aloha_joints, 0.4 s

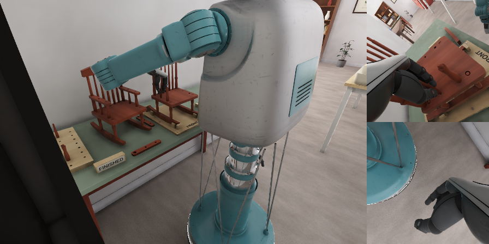R joints -13 22 -31 54 19 -32 15, 36 -299 458, -66 -6 -75, 74 7 -67, 24, tips 15 19 124, 16 74 126, 6 43 74. L joints 69 34 -72 95 84 -58 -34, 482 63 901, 7 -1 -100, -9 100 -1, 2, tips 16 -38 124, 24 -55 126, 6 -54 125. Torso joints 311. Base. Camera -308 646 1260, 63 -60 -49, -69 -73 0
[1.199, 0.601, -1.260, 1.666, 1.459, -1.019, -0.586, 0.02, 0.016, -0.038, 0.124, 0.024, -0.055, 0.126, 0.006, -0.054, 0.125, -0.221, 0.387, -0.546, 0.951, 0.334, -0.551, 0.261, 0.25, 0.015, 0.019, 0.124, 0.016, 0.074, 0.126, 0.006, 0.043, 0.074, 0.311, 0.000, 0.000, 0.000]

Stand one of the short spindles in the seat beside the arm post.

[1.207, 0.559, -1.250, 1.565, 1.543, -1.072, -0.637, 0.00, 0.016, -0.048, 0.121, 0.022, -0.049, 0.123, 0.005, -0.049, 0.124, -0.221, 0.387, -0.546, 0.952, 0.334, -0.552, 0.261, 0.26, 0.015, 0.019, 0.125, 0.016, 0.074, 0.126, 0.006, 0.043, 0.075, 0.311, 0.000, 0.000, 0.000]
